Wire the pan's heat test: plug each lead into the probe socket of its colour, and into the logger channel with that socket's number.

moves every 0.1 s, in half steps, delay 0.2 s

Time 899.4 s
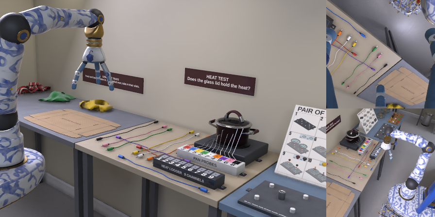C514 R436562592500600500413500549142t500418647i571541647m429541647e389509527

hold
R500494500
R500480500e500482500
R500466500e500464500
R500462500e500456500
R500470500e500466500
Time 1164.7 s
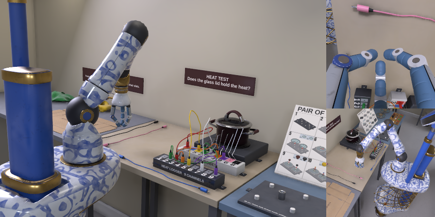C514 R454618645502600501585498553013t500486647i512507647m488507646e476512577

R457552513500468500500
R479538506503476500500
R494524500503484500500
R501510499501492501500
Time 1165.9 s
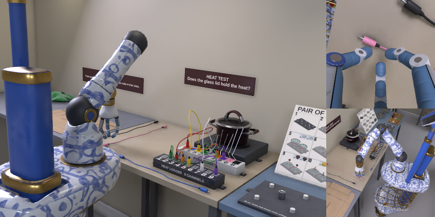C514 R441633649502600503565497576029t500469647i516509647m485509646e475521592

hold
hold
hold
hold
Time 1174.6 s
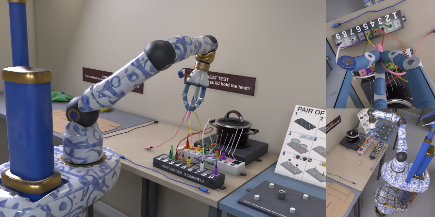C514 R533580587479597489495510599002t500491647i507505647m492503646e500526530

R506572445514486492500e485526420
R500598465514486492500e493538432
R498610480514486492500e500546442
R497606489514486492500e501548449
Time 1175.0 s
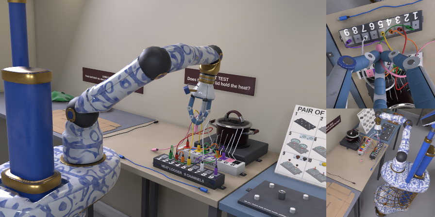C514 R538592573485599497485500599002t500491647i507505647m492503646e496530512

R497592491516486491500e500546453
R497568494516486491500e496540457
R499546496513486490500e493530463
R499528499510490493500
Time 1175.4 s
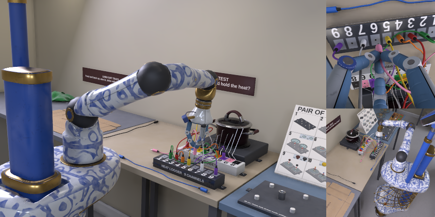C514 R537615571492599508473490596002t500491647i507504647m492503646e496541499

R499516499506494494500
hold
R500500500501500499500
hold
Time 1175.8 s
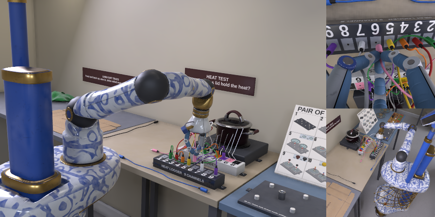C514 R537619570495599513467487594002t500491647i507504647m492503646e495544495

hold
R503504500
R507508499
R507512499
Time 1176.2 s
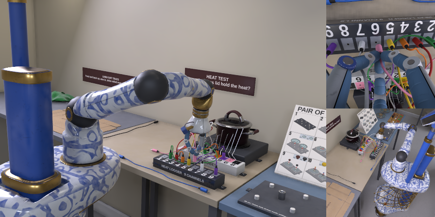C514 R537619571496599513468486594002t500491647i507504647m492503646e495544495

R503512500
R500510500
R500506500
R500504500
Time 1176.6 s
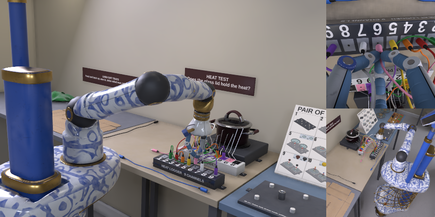C514 R538622570495599513468486594002t500491647i507504647m492503646e496546495

hold
hold
hold
R500502500492500497500
R499504501482500492500
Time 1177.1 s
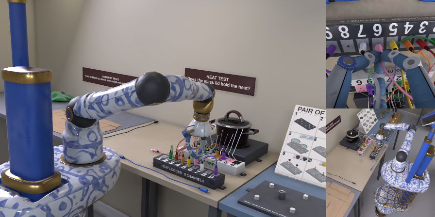C514 R538622570496599513468486594002t500491647i507504647m492503646e496546495

R497510503480500494500
R497516503485500495500
R499524499492500497500
R499526499t500499500i500499500m502502501e508512503
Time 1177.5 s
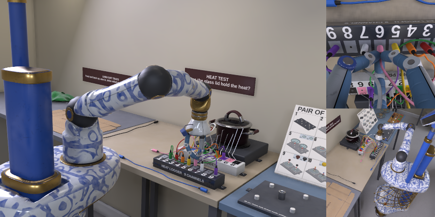C514 R538623570499600502467498595002t500491646i507504647m492503646e497542500

R500526500t500498501i499499500m504504502e508518500
R500522500t500497501m505505502
R500512500i496499500m507506501
R499506499t500498501i495499500m509507500
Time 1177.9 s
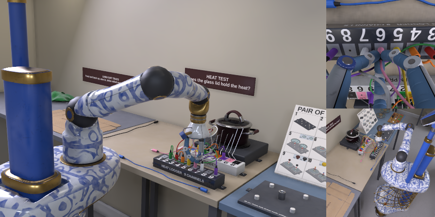C514 R538627570501600500467500595003t500490647i509504647m491503647e499543502

R499500499t500500501i493499499m510508499
R499496499
R499496499t500502499i498500498m500496497
Ri498499497m493489498
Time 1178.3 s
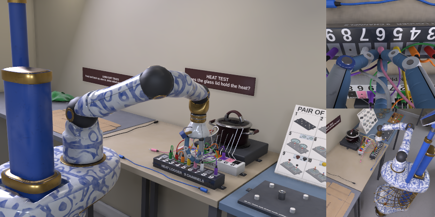C514 R538626570501600500467500595005t500488648i507504648m498511648e498542502

Ri500500497m493490498
Rt500502499i500500496m493487497
Rm496487496
Rt500504498i500499499m500488496
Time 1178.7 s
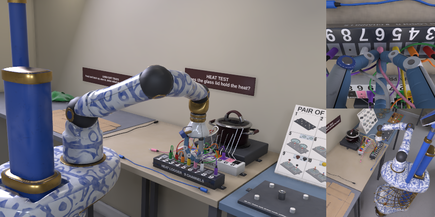C514 R538626570500600500467500595004t500489647i507504645m490504647e498542502

Rt500502499i500499501m502497499
Rt500501500i500500501m501503501
R501496501t500499500m499504501
R501488501t500498500i501501500m499505501
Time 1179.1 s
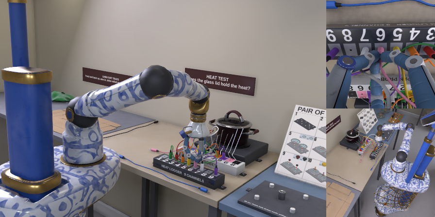C514 R538626570500600500467500595005t500490647i508504645m488496645e498542502

R500478500t500496500i502502500m498505501
R499458501500504500500t500496500m499505501
R497436506500512500500i502501501m500505501e486472505
R493414513499530499500i502501501e480458514
